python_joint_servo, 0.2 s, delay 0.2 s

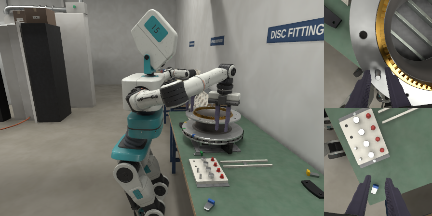R joints 116 52 -97 100 -72 100 -20, 445 -260 313, 0 0 -100, 93 -36 0, 30. L joints 117 76 -104 136 104 -94 -63, 304 291 234, 0 0 -100, 85 -53 0, 30. Torso joints 342. Base. Camera 283 -1162 665, -12 95 -28, 99 12 -1
right.servo_j([2.016, 0.900, -1.696, 1.752, -1.256, 1.744, -0.343])
right.gripper.move(0.030)
left.servo_j([2.044, 1.327, -1.808, 2.367, 1.809, -1.649, -1.097])
left.gripper.move(0.030)
torso.move(0.342)
base.move(0.000, 0.000, 0.000)

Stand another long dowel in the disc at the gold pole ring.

right.servo_j([1.976, 0.931, -1.708, 1.827, -1.288, 1.695, -0.309])
left.servo_j([2.080, 1.313, -1.765, 2.344, 1.872, -1.697, -1.096])
